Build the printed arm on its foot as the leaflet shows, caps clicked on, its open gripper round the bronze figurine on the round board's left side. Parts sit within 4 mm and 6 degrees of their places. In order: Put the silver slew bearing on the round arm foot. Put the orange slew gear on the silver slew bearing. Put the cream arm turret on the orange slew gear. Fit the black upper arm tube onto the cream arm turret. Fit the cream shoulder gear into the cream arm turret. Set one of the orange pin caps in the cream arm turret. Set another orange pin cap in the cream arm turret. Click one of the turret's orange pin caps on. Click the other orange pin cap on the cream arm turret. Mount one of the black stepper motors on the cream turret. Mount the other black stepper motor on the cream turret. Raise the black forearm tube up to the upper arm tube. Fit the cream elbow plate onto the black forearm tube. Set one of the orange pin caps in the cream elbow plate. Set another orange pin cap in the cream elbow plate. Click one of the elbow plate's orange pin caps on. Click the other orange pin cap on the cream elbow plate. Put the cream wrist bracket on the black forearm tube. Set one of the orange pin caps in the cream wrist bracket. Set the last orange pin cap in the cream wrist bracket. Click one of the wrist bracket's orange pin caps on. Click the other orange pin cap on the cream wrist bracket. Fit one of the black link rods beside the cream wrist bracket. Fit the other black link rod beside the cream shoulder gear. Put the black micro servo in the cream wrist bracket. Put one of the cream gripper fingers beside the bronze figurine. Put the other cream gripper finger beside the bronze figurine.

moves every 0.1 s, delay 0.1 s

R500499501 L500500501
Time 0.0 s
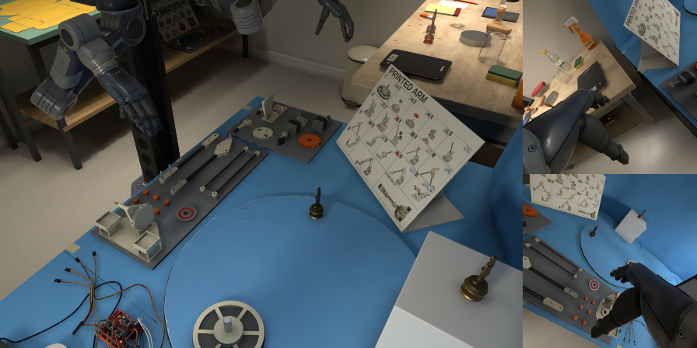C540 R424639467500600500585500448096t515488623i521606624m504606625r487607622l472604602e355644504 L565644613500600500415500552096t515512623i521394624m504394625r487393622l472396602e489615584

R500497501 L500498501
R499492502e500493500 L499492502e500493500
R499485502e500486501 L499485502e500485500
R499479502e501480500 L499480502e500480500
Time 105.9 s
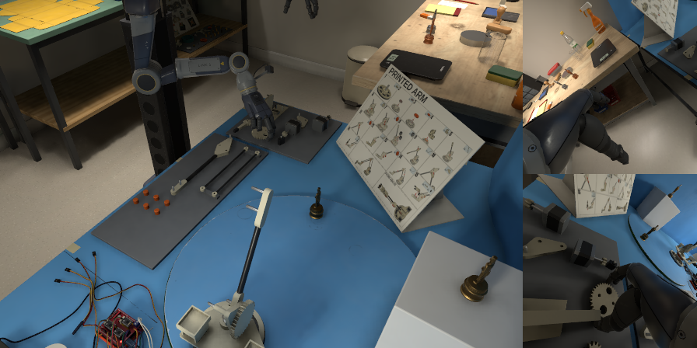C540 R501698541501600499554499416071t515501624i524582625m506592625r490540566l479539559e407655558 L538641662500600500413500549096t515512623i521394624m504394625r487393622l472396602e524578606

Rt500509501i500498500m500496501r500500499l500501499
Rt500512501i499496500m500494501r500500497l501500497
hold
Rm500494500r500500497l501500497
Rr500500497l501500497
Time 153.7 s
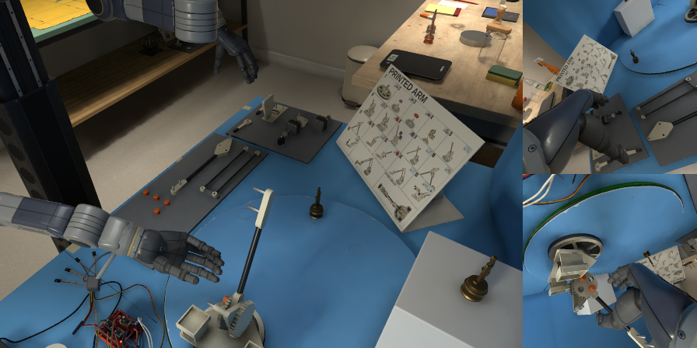C540 R471662367584499446541568561065t515507624i521586625m504587625r487588622l474586610e345649399 L479641530500600500414500550096t515512623i521394624m504394625r487393622l472396602e464578474

R502483500506501494500e499495490
R503480500507501492500e498494489
R503476500508500491500e498493487
R502473500510500490500e497491485
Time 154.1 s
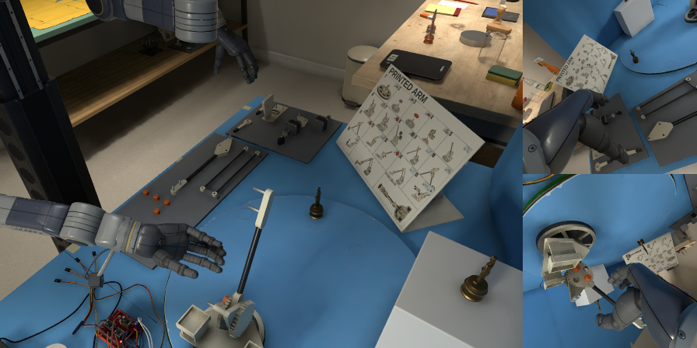C540 R473654367583495445548557567065t515507624i521586625m504587625r487588622l474586610e344646395 L479641530500600500414500550096t515512623i521394624m504394625r487393622l472396602e464578474

R501471499512501490500e496490483
R500469498513501489500e496488482
R499467499515501489500e495487481
R498467498516501489500e495485480
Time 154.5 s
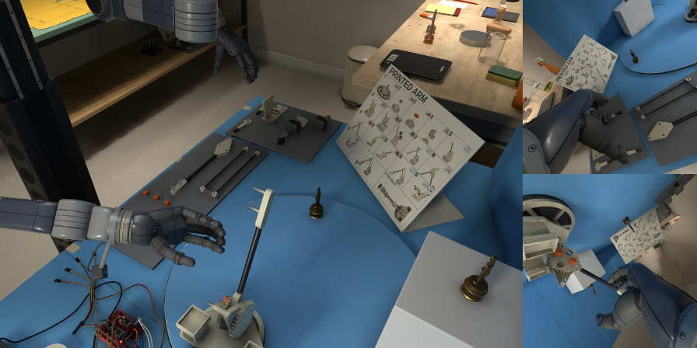C540 R473641366581494442556533576065t515507624i521586625m504587625r487588622l474586610e342641387 L479641530500600500414500550096t515512623i521394624m504394625r487393622l472396602e464578474

R497468498518501489500e494483479
R495469497519502490500e493481479
R493470496521502491500e493481480
R492473495522502492500e492480482
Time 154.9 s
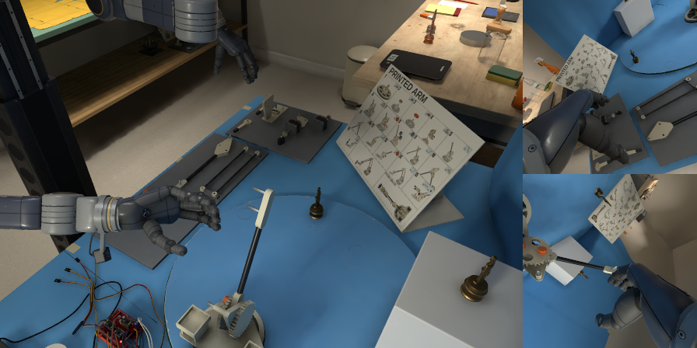C540 R471626363579501439561496579065t515507624i521586625m504587625r487588622l474586610e338633378 L479641530500600500414500550096t515512623i521394624m504394625r487393622l472396602e464578474

R491476494523503494500
R490481493524504495500
R488486492525505497500
R487491491526506499500e491474484
